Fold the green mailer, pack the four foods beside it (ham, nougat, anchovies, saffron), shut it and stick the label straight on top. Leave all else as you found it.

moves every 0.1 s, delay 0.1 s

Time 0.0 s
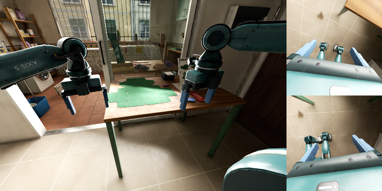C530 R550558329500600499593501538110e611506285 L449564332500600501593500537110e406527273

hold
R500498500 L500498500
R500493500e500493500 L500493500e500493500
R500487500e500486500 L500487500e500486500
R500481500e500481500 L500481500e500481500
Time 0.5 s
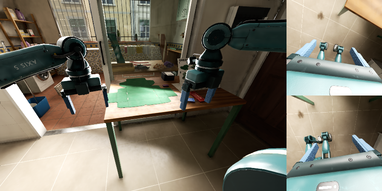C530 R550558328500600499593501538110e611506285 L450563332500600501593500537110e406527273

R500476500e499479500 L500476500e501478500
R500474500e499477499 L500474500e501477500
R500477500e500478500 L500477500e500478500
R500478500e500478500 L500478500e500478500
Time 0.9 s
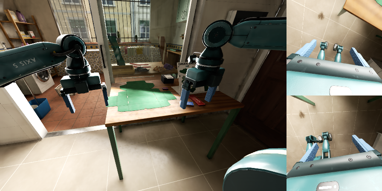C530 R550557329500600499593501538110e611506285 L449562332500600501593500537110e406527273

R500479500e500478500 L500479500e500478500
R500479500e500478500 L500479500e500479500
R500480500e500479500 L500479500e500479500
R500480500e500480500 L500480500e500479500
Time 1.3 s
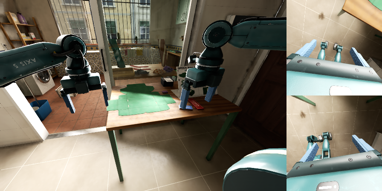C530 R550557329500600499593501538110e611506285 L450562332500600501593500537110e406527274

R500480500e500480500 L500481500e500480500
R500480500e500480500 L500480500e500480500
R500480500e500480500 L500479500e500480500
R500480500e500480500 L500479500e500480500
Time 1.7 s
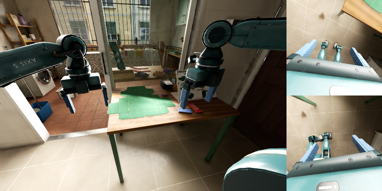C530 R550557329500600499593501538110e611506285 L449562332500600501593500537110e406527273

R500481500e500480500 L500482500e499481500
R500486500e501482501 L500487500e498483500
R500493500e501489501 L500493500e498489500
hold
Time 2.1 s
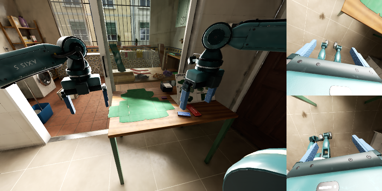C530 R550558329500600499593501538110e611506285 L450564332500600501593500537110e406527274

hold
R500499500
hold
L500499500
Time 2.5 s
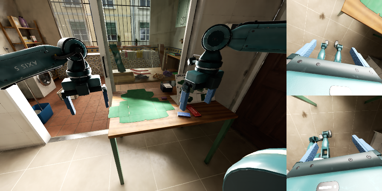C530 R550558329500600499593501538110e611506285 L450564332500600501593500537110e406526273

B502499499
B508496498
B517492496
B526488493
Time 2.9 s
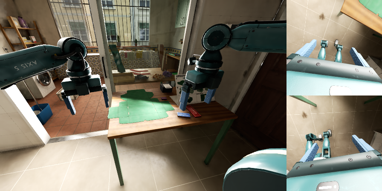C530 R550558329500600499593500538110e611506285 L450564332500600501593500537110e406526273

B533484491
B540480489
B546477488
B552475486
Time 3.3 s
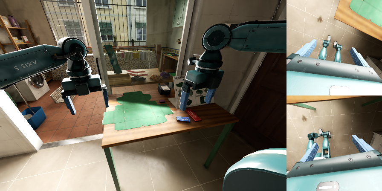C530 R550558329500600499593500538110e611506283 L449564332500600501593500537110e405526271

B556473485
B560471484
B562470483
B563469483
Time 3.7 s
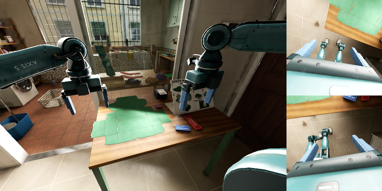C530 R550558329500600499593501538110e611505282 L449564332500600501593500537110e405526269

B563469483
B562469483
B560470484
B557472485
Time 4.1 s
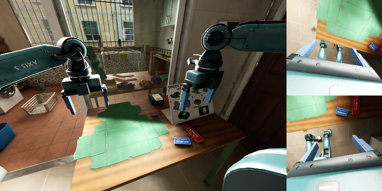C530 R550558328500600499593501538110e611505282 L450564332500600501593500537110e405526269

B553475486
B548477487
B541480488
B534483490
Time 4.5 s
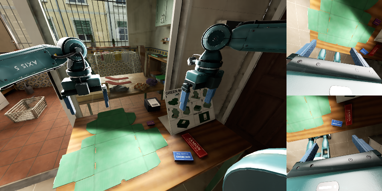C530 R550558328500600499593501538110e611505283 L450564332500600500593500537110e406526270

B527487493
B519491495
B510495497
hold
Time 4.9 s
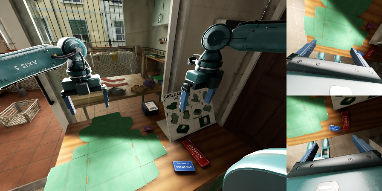C530 R550559328500600499593501538110e611505284 L450564332500600500593500537110e406526272

hold
hold
hold
hold
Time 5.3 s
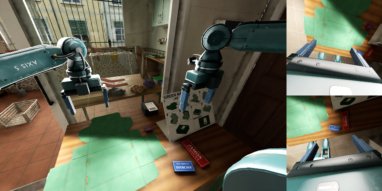C530 R550558329500600499593501538110e611505285 L450564332500600501593500537110e406526274

hold
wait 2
R502501501500501501500
R505502502500503502500
R509503504500505503500
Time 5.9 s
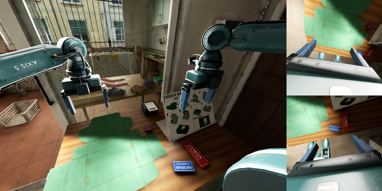C530 R550558329499600499593501537110e612506285 L450564332500600501593500537110e406526273

R512504506500506503500e510511495
R514507507500508505500e512514493
R515510507500509506500e514520493
R515513508499510507500e515527495
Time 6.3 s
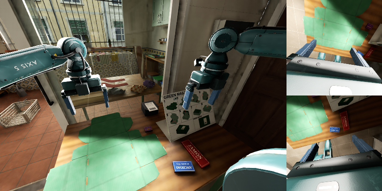C530 R555561331494600499596506529110e616511283 L450564332500600501593500537110e406526273

R514517509498510508500e515532497
R512521509497510509500e513533498
R507525508497509509500e511538501
R500528508496507508500e507540507
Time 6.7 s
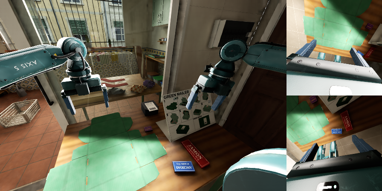C530 R560567335481598498597519514110e622524282 L449564332500600501593500537110e406526273

R492531509495505508500e503542512
R485532509495504508500e498542517
R476532508495502507500e493542520 Le500502500
R469530507495499505500e488538525
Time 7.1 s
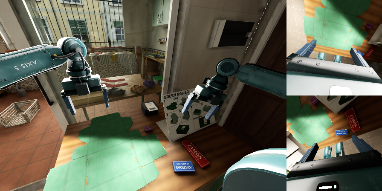C530 R558580338469595494595532504110e623542286 L449564332500600501593500537110e406526273

R461526507496496504500e481533530
R456525505497495502500e476529532
R454521504499493500500e472522533
R453516502500492498500e470513533
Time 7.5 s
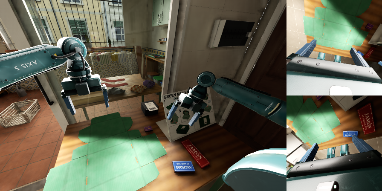C530 R542592341464592486593537505110e616557298 L449564332500600501593500537110e406527274

R453512500501491496500e468506533
R456509500503491495500e467500531
R460507500505491494500e467497528
R465505499506492494500e469493524
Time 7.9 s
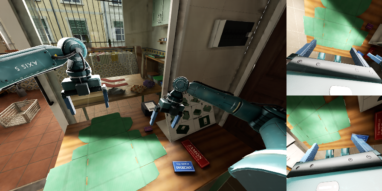C530 R522598341470594483593532518110e602561313 L450564332500600501593500537110e406527274

R469503499506493493500e471489521
R474501500506493493500e473487518
R479500501506494494500e475486515
R484500501506495494500e481487511
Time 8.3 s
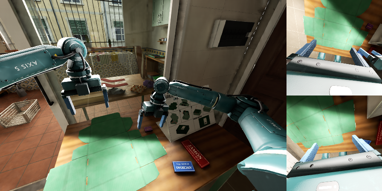C530 R509600341482598488593521531110e588557322 L450564332500600501593500537110e406527274

R488500501505496495500e485489508
R492499501504498497500e489494505
R495499501503499498500e493496503
Re498498501
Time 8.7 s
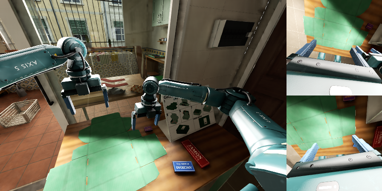C530 R503599341490599495592512537110e581552326 L450564332500600501593500537110e406527274

hold
hold
R493514518 L484522501500500499500
R485529536 L468545502501500498500
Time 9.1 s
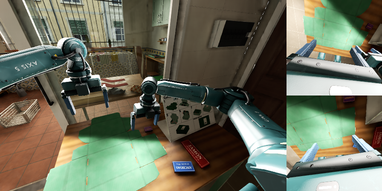C530 R503600341491599496592510538110e581552326 L449564332500600501593500537110e406527274

R481536544 L459557503501499497500
R482535545500499500500 L460555502501499497500
R483535544 L462553501501500497500
R484533541e464510504 L462553502501500497500
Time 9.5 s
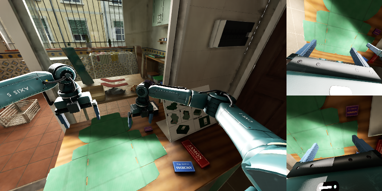C530 R496613358491599495592511538110e569557329 L434585333503600502592496538110e395539268

R489521526 L460554502501500498500
R496507510 L461554502501500498500
L462553501501499498500e492521489
L464550501501499498500
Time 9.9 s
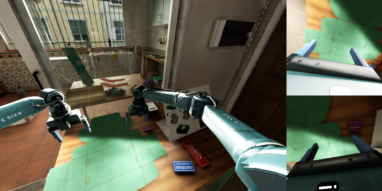C530 R491622369490599495592511539110e559560330 L418608334508600503592492538110e389551262

L477531501
L491511501
L500500501
hold
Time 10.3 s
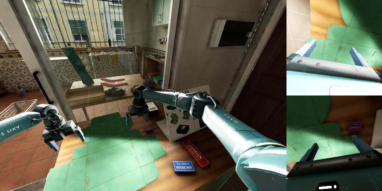C530 R491622369490599496592511539110e559560330 L408622334510599504592490538110e388556260

hold
hold
R497517502501500499475 L500516505500500501475
R493535503501500497500 L501534509499500502500
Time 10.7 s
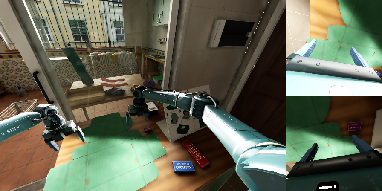C530 R491622369490599496592511539110e559560330 L408622335509599504592490538109e387556260

R491545503501500497500 L501544510498500503500
R492542503501500497500 L501541509499501503500
R496537501 L501535506
R497531500 L501529503500500501500
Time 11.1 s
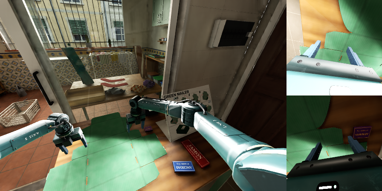C530 R488640370495600497592506539085e550567329 L408640338506600502592494538085e395564265

R499523501501500500500 L501522501
R499515500 L501515500
L501510500
R499506500 L501510500
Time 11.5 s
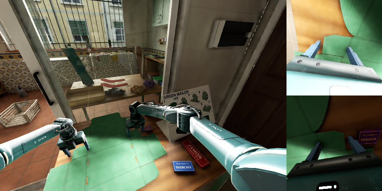C530 R487648371495600498592505539085e546572328 L408646340503600502592496538085e398568268

hold
hold
R496505499 L504507501
R492505497 L508505502
R488505496 L512505503
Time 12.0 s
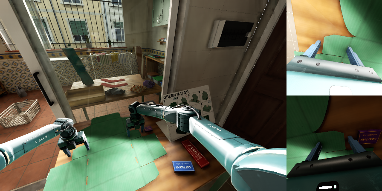C530 R487648371496600498592504539085e545572327 L408646340503600502592497538085e399568269

R487505495e492499499 L514504504
R491503496 L511502503
R494501498500500501500 L509500502
R494498498501500498500 L508497502499500501500
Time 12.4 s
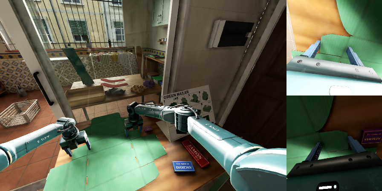C530 R485648370496600498592505539085e544572327 L410646340503600502592497539085e400568269

R494495497502500494500 L508494502498500505500
R493491496505500489500 L509491503496501511500
R491488496507500484500 L511489503493501516500
R488487495509500479500 L513487505492501520500
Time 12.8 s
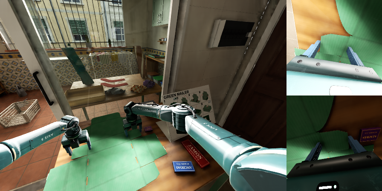C530 R485646369507600502592493538086e540570327 L411644340493600497592508539086e403566271

R487487495508500481500 L513487505493501518500
R497489498500499501500 L503489501500501499500
R509494503490499523500 L492493496509500478500
R514502505487499531500e566503513 L486501494513500469500
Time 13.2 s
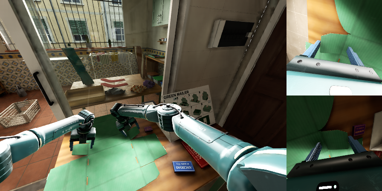C530 R483641369527596511588471537085e530567325 L413639341473596489588529536085e411563278

R511507504488500530500 L489507496512499470500
R504513501491500523500 L495513499509496477500
R499514501494500515500 L500513503505493485500
R492509497497500507500 L507508505502495492500
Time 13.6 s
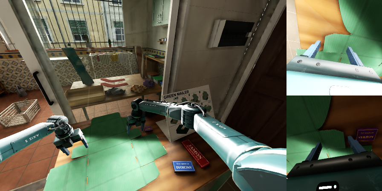C530 R487643370487599495591514538085e551570328 L408641339513599505591486540085e394567264

R489501495 L511501506
R489492495 L510492504
R492485496 L507485503
R487479494 L512480505501499499500
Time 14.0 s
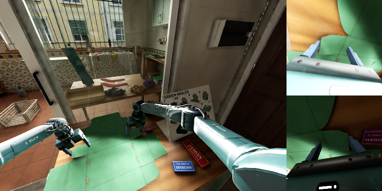C530 R484644369481598492590520537086e551572327 L411642340519598507588480544085e395568264

R483478493499500503488 L516477507501498498488
R480479491497499506500 L519478509501496495500
R479482491496499508479 L520482510501493492476
R479485491496500508500 L519486510501491490500
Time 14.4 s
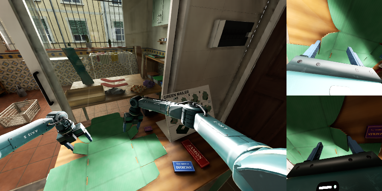C530 R479635367478597491590524537074e551569328 L416633343521597509586477546085e395565266

R479489491497500509485 L520490510501491490465
R478496491497500509500e496502499 L521496509501491490500
R478502492496500509500 L521501510501492490500
R478507491496500509500 L521508510500492490500
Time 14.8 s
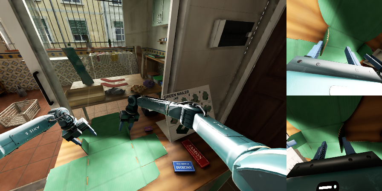C530 R470631363466593486586537536050e550570328 L424629347533593514575465556068e396565266

R478512491497500508500 L521512510500492490500
R481517492498500506500 L519516508501495492500
R485520494498500505500 L515519506502498495500
R489520495 L511521504
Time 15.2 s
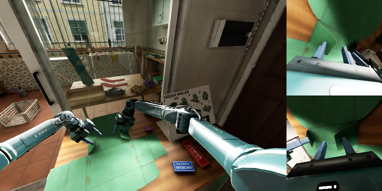C530 R461635360456588482581548534050e545574326 L433633351544588518563455563050e400571268

R493519497 L507519503500500499500
R496512498 L504513502
R499506499
R499506499 L501504500
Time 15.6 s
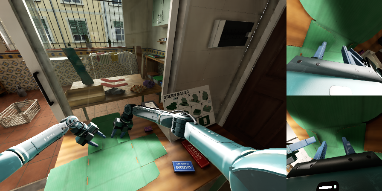C530 R458642359454587481580550533050e541578324 L436640353546587519562453563050e405575270

hold
hold
R509483504501499497500 L491481501500502504500
R521461508502499493500 L480460499499504508500
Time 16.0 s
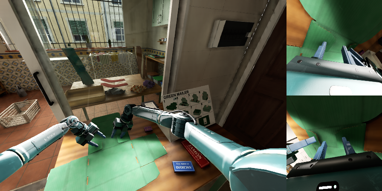C530 R458641359455587481580549534050e541578324 L436640353545587519563454563050e405575270

R534450512505500488500e526467514 L470450489499510514500
R542457507507500484500e528465512 L467457475499516519500
R549475495506500485500 L471474458499515517500
R554492480504501488535 L479491444498512512535
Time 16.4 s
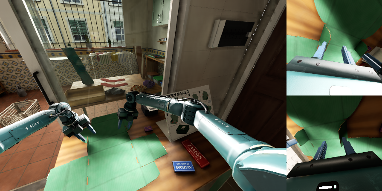C530 R473623362472595489587531538050e551566329 L424621346527595512580470551050e396562267

R557501472504501490500 L484500437498510509500
R557503471503500491500 L484502437498509509500
R555512475502500492500 L481510440497506508500e474493458
R554521479502500493500 L479519444497504506500e479497459
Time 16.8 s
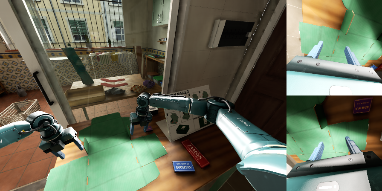C530 R496623351485599494591516538074e572563327 L417621320514599507590484540075e381557250

R553528481502500494500 L476527447497502505500
R551531483501500495500 L476532450497501505500
R543538486501500496500e527504484 L479539457498500504500
R533543490501499497500e517506488 L484542467498500503500
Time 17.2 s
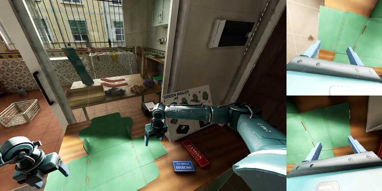C530 R518635343493600497592508538085e590564320 L407633298507600503592493538085e373558233

R518536494 L491536481
R505523498 L498525494
R497511499 L504513501
R493508497 L506505503
